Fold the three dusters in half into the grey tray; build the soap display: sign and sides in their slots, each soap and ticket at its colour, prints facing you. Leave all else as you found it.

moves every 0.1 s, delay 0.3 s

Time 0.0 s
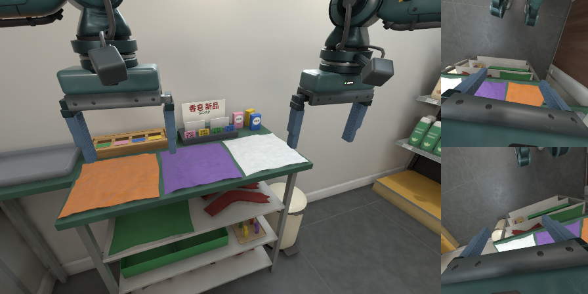C530 R546548332500600499402500481110e596492276 L465543316501600500402501481110e404501273 E488530

hold
E509500
E533501
E566503
E600504
E625505
E637506
E633506
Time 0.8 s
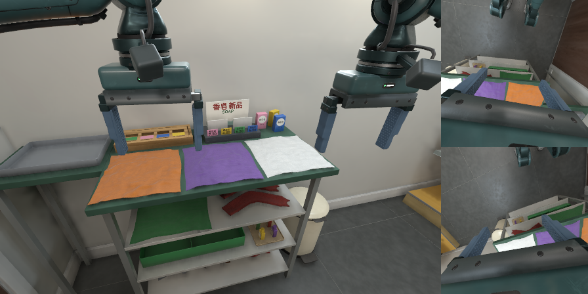C530 R562548323500600499400500497110e603492260 L480543320501600500400501497110e413500287 E497530

E615505
E583503
hold
hold
hold
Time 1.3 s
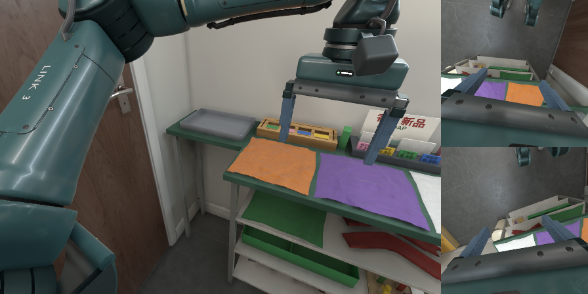C532 R610547256499600499422500563110e599491182 L546542309501600499422501563110e473500327 E538532

hold
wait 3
E495505
E474522
E442547
E410573
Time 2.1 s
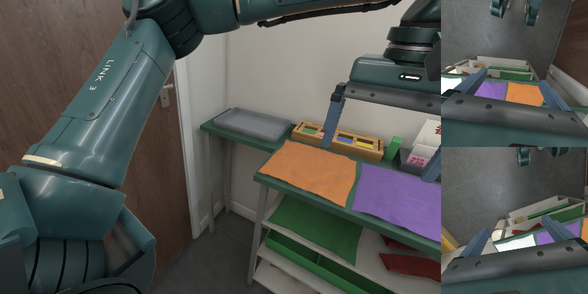C532 R612547248499600500427500568110e596491174 L551542305500600499427501569110e481500328 E542532

E390589
E389591
E407575
E441548
hold
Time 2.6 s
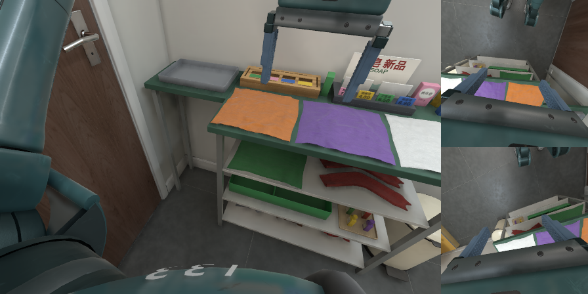C550 R595540292499600499407500537110e608484217 L519535322501600500407501537110e444493318 E520550

hold
hold
hold
hold
hold
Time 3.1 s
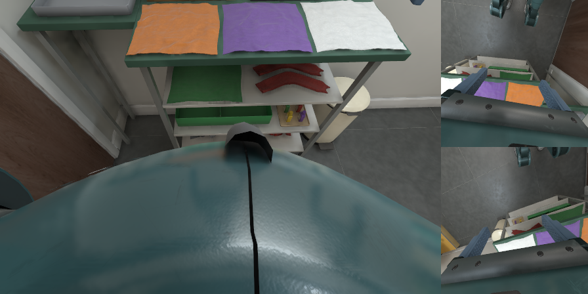C562 R576536319500600499401500511110e607480250 L494531328501600500401501511110e423488305 E505562

R498500501500508500500e501502502 L498500501500492500500
R495500501500515500500e502504504 L496500501500484500500
R494500502500518500500e502504506 L496501501500481500500
R494499502500518500500e502504505 L496501501500481500500
R494499502500518500500e499501504 L496500502500481500500
R494500501500518500500e499501503 L495500501500481500500
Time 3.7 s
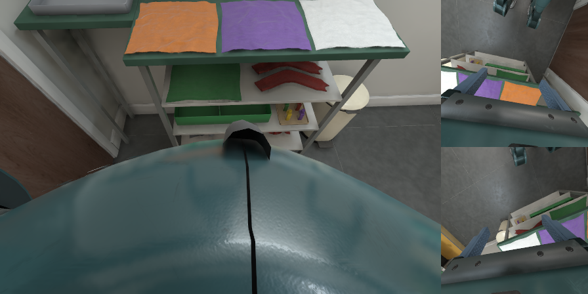C562 R574536319500600499403500525110e607480251 L492531328501600500400501496110e422488304 E505562

R494500501500518500500e500501504 L495501501500481500500
R495500502500519500500e499500503 L496501501500481500500
R494499502501519500500e499501504 L496500502500482500500
R494499502501518500500e500502504 L496500501500482500500
R494500501500518500500e499501504 L496500501500481500500
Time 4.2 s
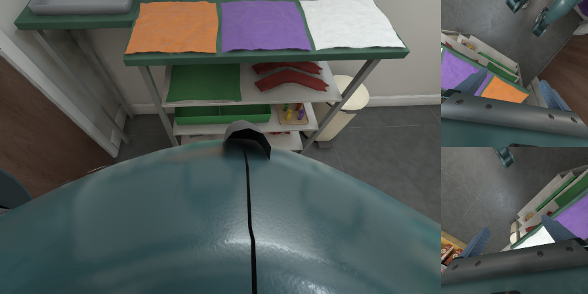C562 R571536320500600499417500555110e607482254 L490531329501600500408501462110e421486302 E505562

R494500502500518501500e499501504 L496501501500481500500
R494500502500518501500e499502505 L495501502500481500500
R494499502500518500500e498500504 L495501502500481500500
R494499501500518500500e498500504 L496500501500482500500
R494500501500518500500e500502505 L496500501500482500500
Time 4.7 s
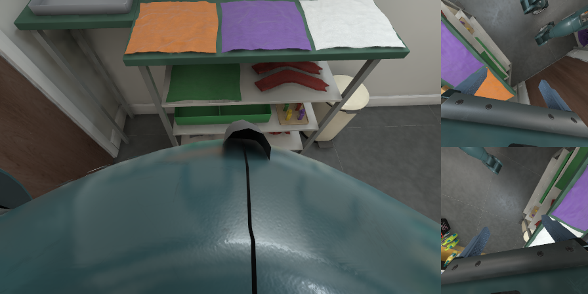C562 R568535321499600500440500580110e607482256 L488532330501600500426500432110e419484300 E505562

R495500502500518500500e498501504 L496501501500481501500
R495500502500518500500e496497502 L496501502500481501500
R494500501500518500500e497498503 L495500501501481500500
R494500501500518500500e499501504 L495500501501481500500
R494500502500518500500e498501504 L496501501500481500500
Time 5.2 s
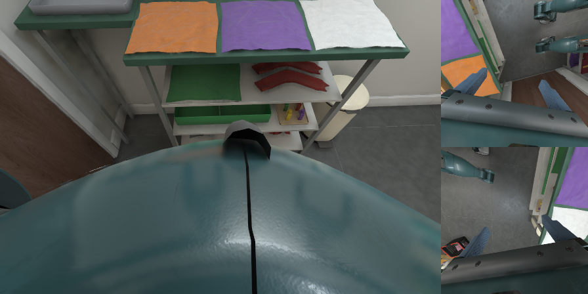C562 R565535322500600500470500595110e606482258 L486532331500600500454499411110e418482298 E505562

R494499502501518500500e498501504 L496501502500482500500
R494499502501518500500e500502505 L496500501500482500500
R494500501500518500500e499501505 L496500501500481500500
R493500502500519500500e499503506 L496501501500481500500
R492500502500520500500e497502506 L495501501500481500500
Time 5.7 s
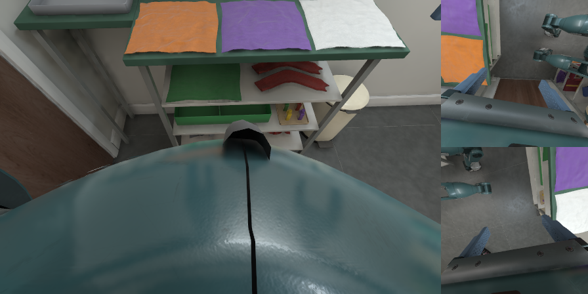C562 R561535323500600500507500600110e605482261 L483532332500600500491500400110e418479295 E505562

R492500502500520501500e497501506 L495501502500480500500
R491500502500520501500e498502507 L495501502500480500500
R491500502500520500500e496501506 L496501502500480500500
R491500502500520500500e496501506 L496501501500480500500
R491500502500520500500e497502507 L495501501501480500500
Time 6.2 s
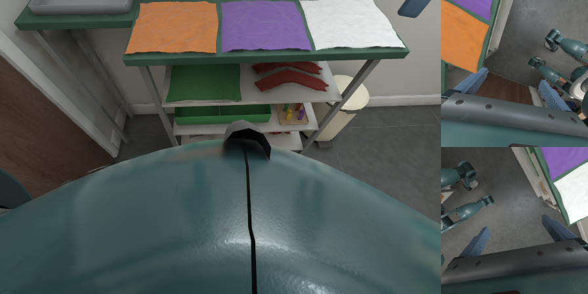C562 R557535324500600500542500591110e604483264 L481533332500600500527500404110e417477292 E505562

R492500502500519500500e496500505 L495501501501481500500
R492500502501519500500e495498504 L495501502500481500500e496502500
R491500502501520500500e497501506 L495501502500480500500e495504503
R491500502500520501500e496501506 L496502502500480500500e497501500
R492500502500520501500e496502507 L496502501500480500500e499498497
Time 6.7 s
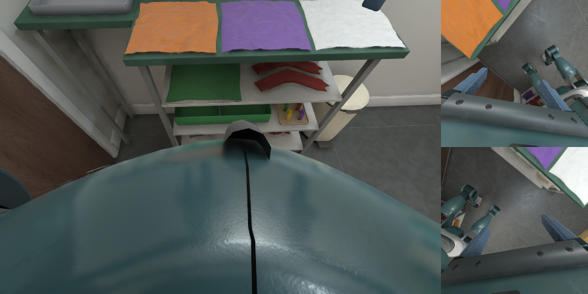C562 R553535325500600500569500572110e602483267 L479533333500600500557500418110e417476290 E505562

R492499502500520500500e497503507 L496501501500480500500e496502501
R491500502500520500500e495500506 L495501502500480500500e495504502
R491501503500520500500e493497503 L495502502500481500500
R491500502500520500500e495499505 L495501502500481500500e497502500
R491499502500520500500e498506509 L496500501500480500500e495504502
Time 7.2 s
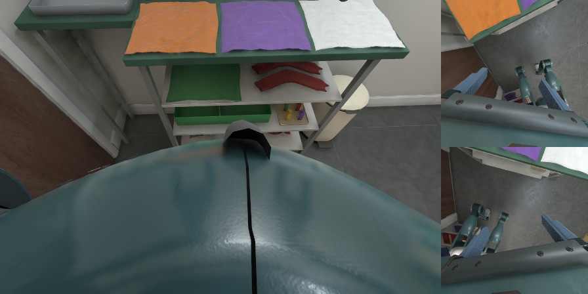C562 R548535326500600500592500539110e599484271 L476534334500600500585500448110e415477291 E505562

R491500502500520500500e500511511 L496501502500480500500e496502501
R492501502500520500500e501513513 L495502502500480500500
R493500502500518501500e502514513 L496501501500481500500e497500499
R495500501500511501500e501510509 L497500500500489500500e497502501
R498501501500504500500e501505503 L499500500500496500500
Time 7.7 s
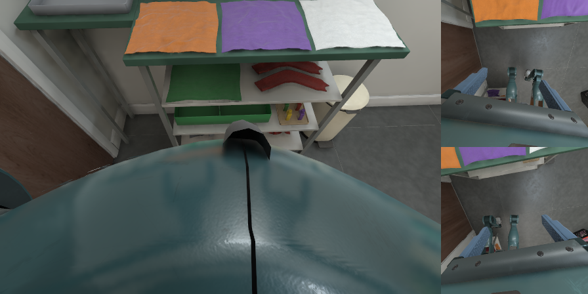C562 R543535327500600500600500502110e598487276 L473535335500600500598500482110e413478291 E505562

L500500500
hold
R500500500500500500500 B501500500
B506504503
B516511507
R499500501 B529519511
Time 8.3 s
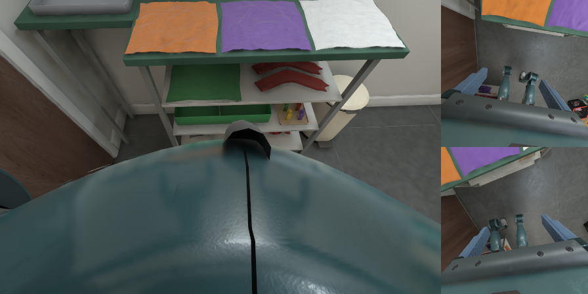C562 R542535328500600500600500492110e598490278 L473535335500600500600500493110e412478291 E505562

B539526515
B546531518
B549534520
B549534520
B546531519
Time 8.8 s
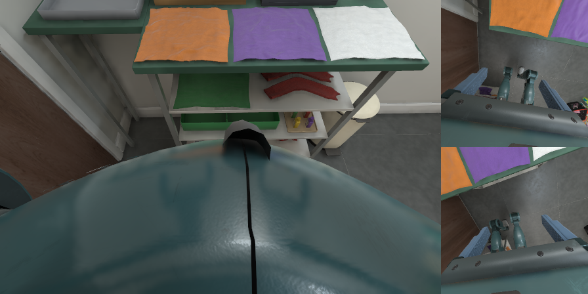C562 R542535328500600500600500492110e598490278 L473535335500600500600500493110e412478291 E505562

B540526516
B531521512
B520514508
hold
hold
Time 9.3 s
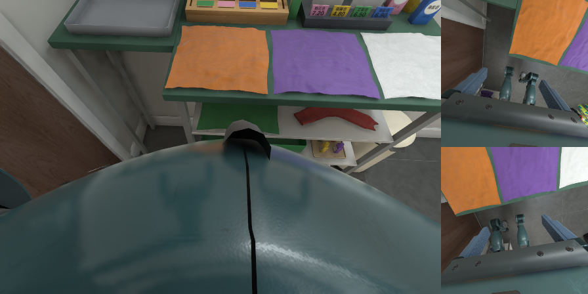C562 R542535328500600500600500492110e598490278 L473535335500600500600499493110e412478290 E505562

hold
hold
hold
hold
hold
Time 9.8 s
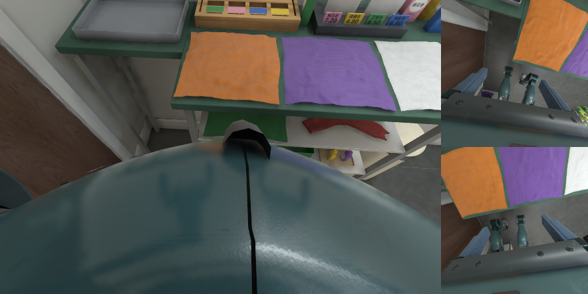C562 R542535328500600500600500492110e598490278 L473535335500600500600500492110e412478291 E505562

E498491
E493468
E488437
E483413
E483409
E486429
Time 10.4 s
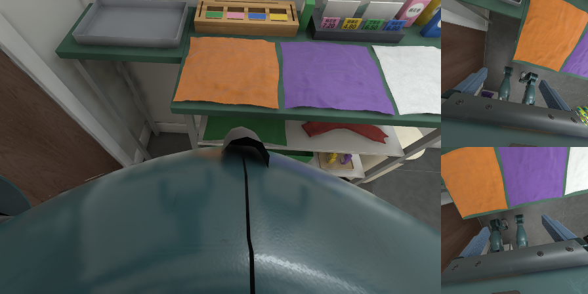C558 R541536327500600500600500494110e597491278 L471536334500600500600500494110e411480288 E504558

hold
hold
hold
hold
hold
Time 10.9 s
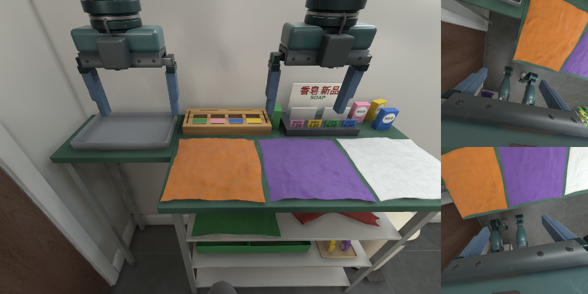C537 R534544326500600500600500501110e594499281 L464544327500600500600500501110e408487278 E500537

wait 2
R497505504500507500496e500513510 L501504504500493500496
R495509508500515500492e500531523 L502509508500486500492
R495512509500517500500e500547530 L504512511500483500500e505504508
R498508506500511501500e500537521 L504510510500484500500e503508510
R500503502e500517508 L502506506500490500500e501506507
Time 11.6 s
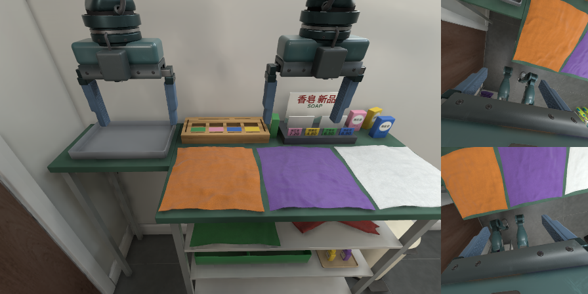C536 R533545326500600500600500497109e594501283 L464545328500600500600500505106e408488278 E500536

Le500502503
hold
L500501500500500500500
hold
hold
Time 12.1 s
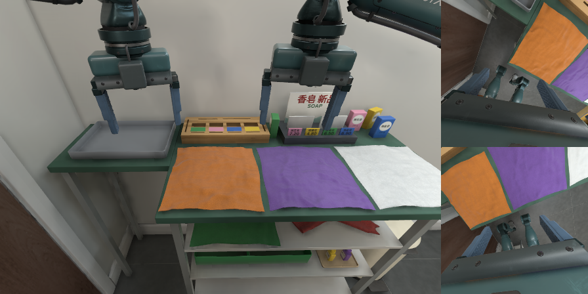C536 R532548329499600500598501481102e594515291 L465549331500600500596500526102e409490281 E500536

R501500499
R503500499
R505500499e504495495
R506499498e505493493
R507499498499499501500e507493492
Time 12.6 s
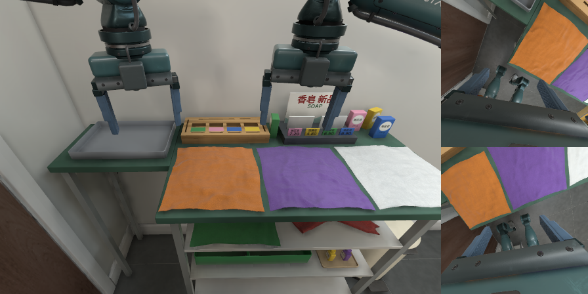C536 R532548329499600500598501481102e594515291 L465549331500600500596500527102e409490281 E500536

R509500497e508493491 L500499500
R510500497499499502500e510493489
R512500496500499502500e511492487
R513499495499499503500e512492485
R514499494499499504500e513491483
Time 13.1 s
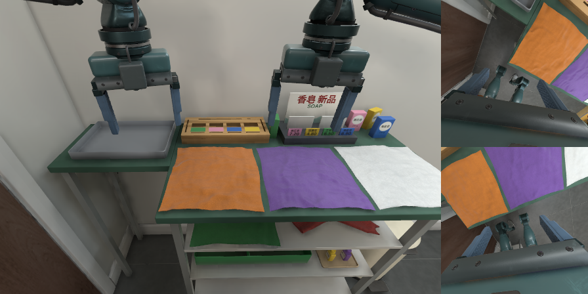C536 R536548327498600499598502482102e597512287 L465549331500600500596500526102e409490281 E500536

R515500494499500505500e514491481
R516500493499500505500e515492480
R516500492498500507500e516494478
R515500491498500508500e517495476
R515500490499500510500e517496473
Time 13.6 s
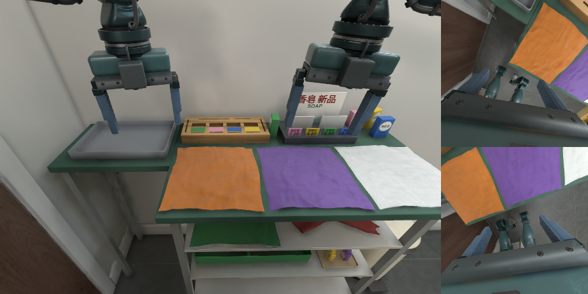C536 R544548324490599497598509483102e605507276 L465549331500600500596500526102e409490281 E500536

R515500489500501511500e518498471
R514501489500501513500e519502471
R512501489500501515500e519505471
R510500489500501517500e518507470
R507499489501502519500e517509469
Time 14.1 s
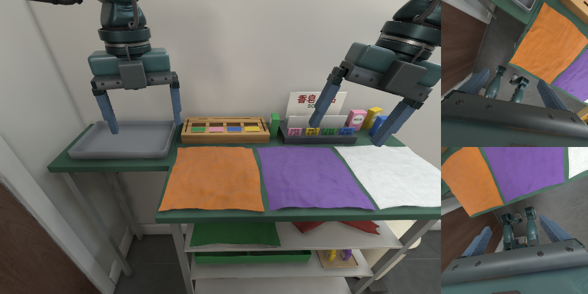C536 R552548318471596496594528482102e614506262 L465549331500600500596500526102e409490281 E500536

R504499489502502520500e517513470
R502498490503502522500e517518471
R499497492504502524500e516522473
R496495493505502525500e514524475
R493493494505503526500e513528477
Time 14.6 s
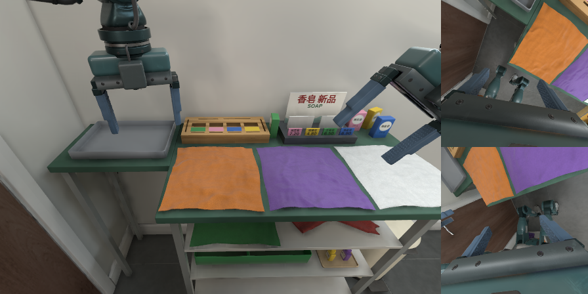C536 R555548313439579501578560481102e624512246 L465549331500600500596500526102e409490281 E500536

R490492496505503527500e512533481
R488491498505503528500e510536486
R487489499504503527500e507534491
R487489500502503525500e505534495
R489491501499503521500e504533499
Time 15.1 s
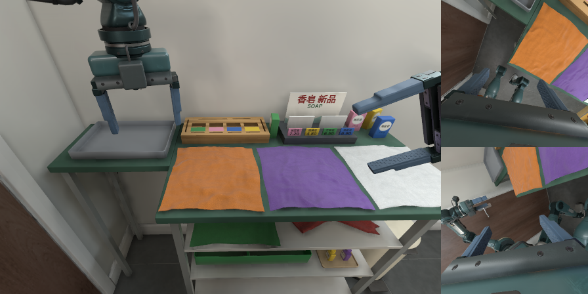C536 R552544310412545511544589485102e629524236 L465549331500600500596500526102e409490281 E500536

R490494501494502516500e501531503
R493498502490501509500e500525508
R497504503486500501500e499518509 Le500500500
R501506504483500495500e499512511
R505508505480501492500e499508510
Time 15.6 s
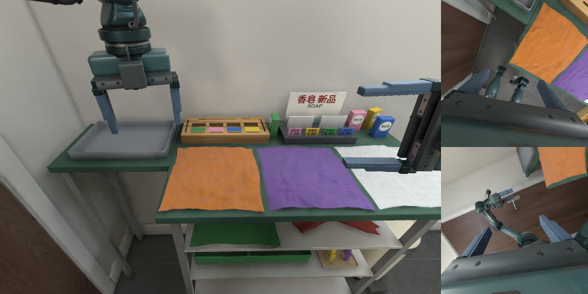C536 R546540311402509516506598481102e631542234 L465549331500600500596500526102e409490281 E500536

R508509505478502490500e499506510
R508509503477503488500
R507507501476503487500
R507505498475503487500
R507504497475503487500
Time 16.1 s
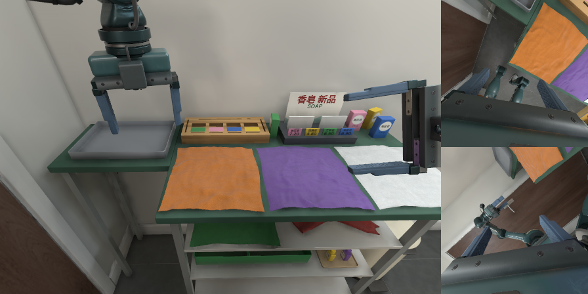C536 R548543313404524512515585449102e631549239 L465549331500600500596500526102e409490281 E500536

R507503496475504486500
R506501495475505484500
R506500496476506483500
R506499498477508482500
R504499501478509480500
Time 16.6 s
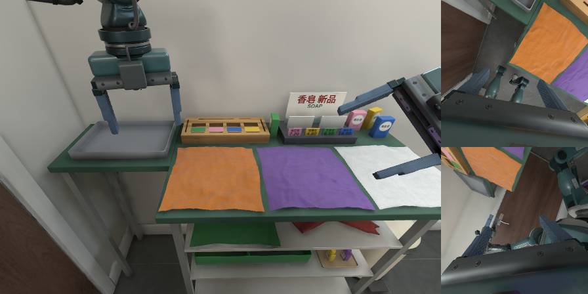C536 R552546311413550500527548416102e629552249 L465549331500600500596500526102e409490281 E500536

R499497505480510479500
R492496510483509480500
R484496514487507483500e476483539
R476498517492504485500e475477535 Le500500500
R471500518496501487500e474474531
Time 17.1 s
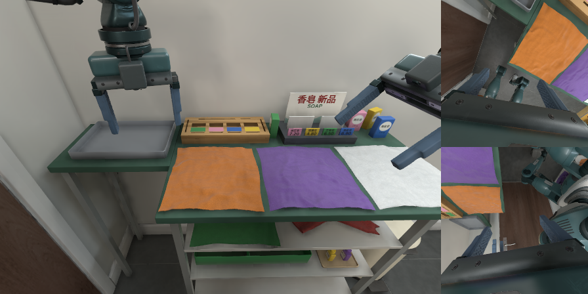C536 R553545312434574487521501402102e622549266 L465549331500600500596500526102e409490281 E500536

R469501517498500490500e475473525
R471503517499500491500e477475520
R474503516501500490500e477473516
R476503514502500490500e477472514
R479504514503501490500e478475511
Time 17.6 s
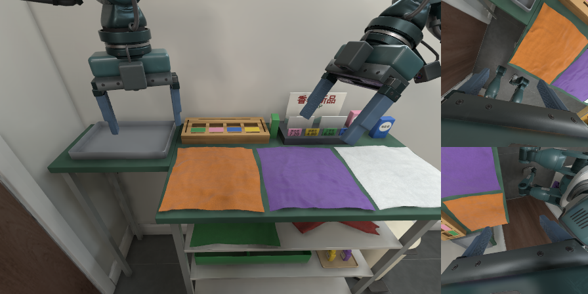C536 R540544321454586479515485402102e610536284 L465549331500600500596500527102e409489281 E500536

R483503514503501490500e479475508 L500500500
R486502513504502490500e479475506
R488501513504502490500e480475503
R491500513505503491500e482478502
R494500512505503491500e483480501
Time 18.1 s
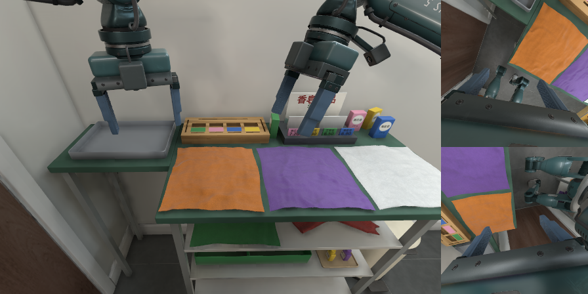C536 R528546329471594482512485402102e597523292 L465549331500600500596500526102e409490281 E500536

R496499511505503491500e484481499
R497498511505503492500e485482498
R499497510505503493500e487484498
R500497509504502494500e489486498
R500497508504502494500e490488498
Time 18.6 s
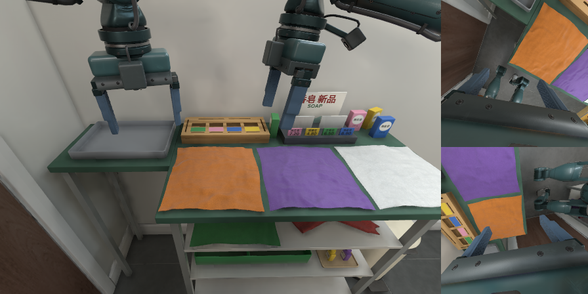C536 R525546336487599491504492400102e587511293 L465549331500600500596500526102e409490281 E500536

R500498507503502495500e491490498
R501498505503502496500e493492498
R501498504502501497500e495494498
R501498503502501498500
hold
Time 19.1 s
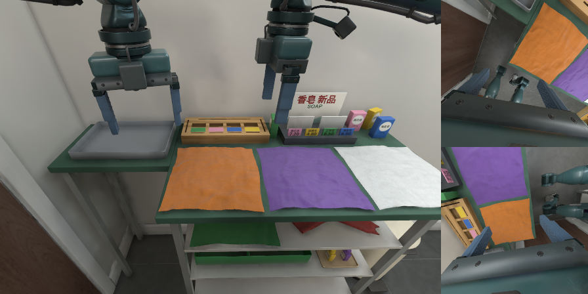C536 R525545340498600498499498400102e581503292 L465549331500600500596500526102e409490281 E500536

hold
hold
hold
R498507502500500500496 L501505504500493500496
R497513504500500500492 L503511508500485500492
R496516506 L503514510500482500500e505506509
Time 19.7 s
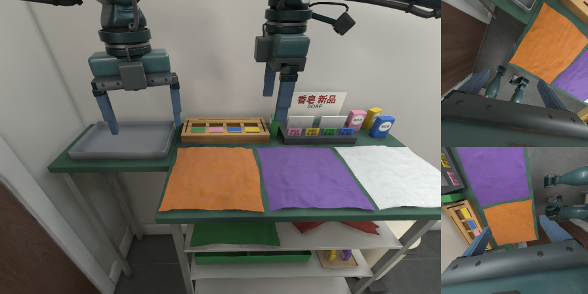C536 R525545341500600500498500400102e580502291 L465549331500600500596500526102e409490281 E500536

R496515505500500500496 L503513510500483500496e503510511
R496515505 L503513510501483500500e504508510
R496515505500500500496 L503513510501483500496
R497515505 L503513510500483500500
R497515505500500500495 L503514510500482500495e507506508
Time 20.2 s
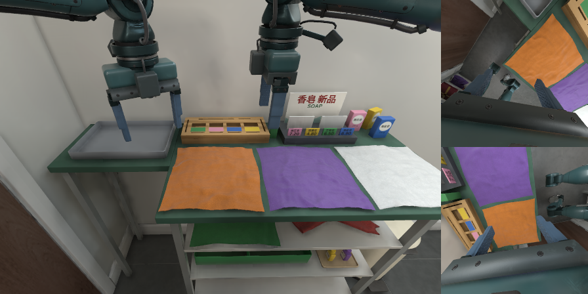C536 R523551343500600500498500400090e579505293 L467555336501600499586500551090e411492284 E500536

R497515505 L504514510500482500500e506507509
R497515505500500500496 L503512510501483500496e505508509
R496515505 L503512510501483501500e505508509
R496515505500500500496 L503513510500483500496e505509509
R496515505 L504513509500483500500e506508509
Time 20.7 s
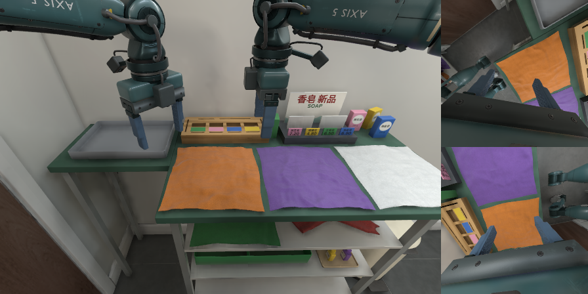C536 R521560346500600500498500400077e577509296 L468563341500600500563500578077e415496290 E500536

R496516505500500500496 L503514509500483500496e505509509
R497515505 L503513510501483500500e506508508
R497515505500500500496 L503513510500483500496e507507507
R497515505 L503512510500483500500e506509508
R496515505500500500495 L503513510500483500495e504512509
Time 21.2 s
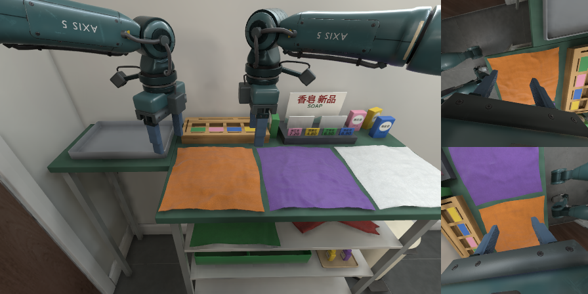C536 R519568349500600500498500400069e575513299 L470570347500600500535500594069e418500294 E500536

R496515505 L503514510501483500500e505511508
R497514505 L503513509501484500500
R499509503 L502507505500490500500
L501502502
hold
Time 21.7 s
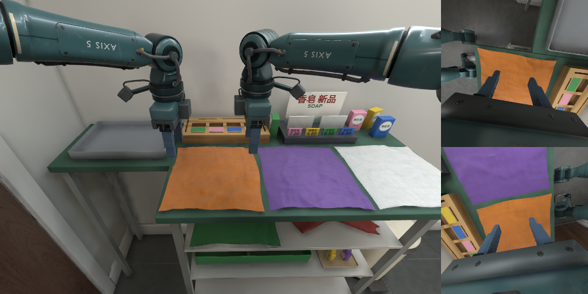C536 R518575351500600499498499400060e573516301 L472576351500600500507500600060e421505298 E500536

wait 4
L500500499
hold
hold
hold
R501510500 L500510501
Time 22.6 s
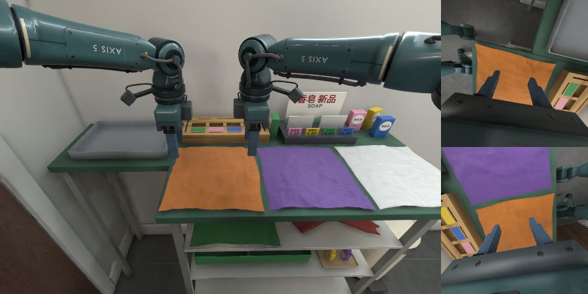C536 R517577352500600500498500400060e573517301 L472577352500600500501500600060e422506299 E500536

R502521500500499500500 L499521502
R502527500 L499527502
R502526500 L499526502e498515507
R503525499 L500526501e497518508
R503524500 L499524501e497517507
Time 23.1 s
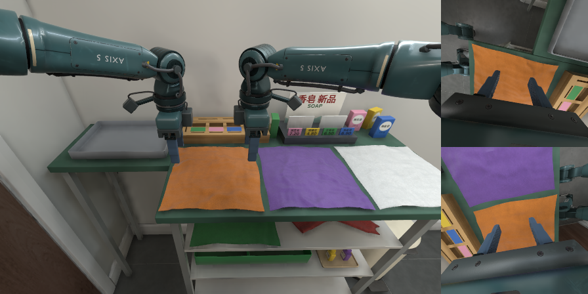C536 R518583352500600500499500400060e573519302 L472583353500600500501500600060e422507300 E500536

R502515500 L500515501
hold
L500500500
R499500500
hold
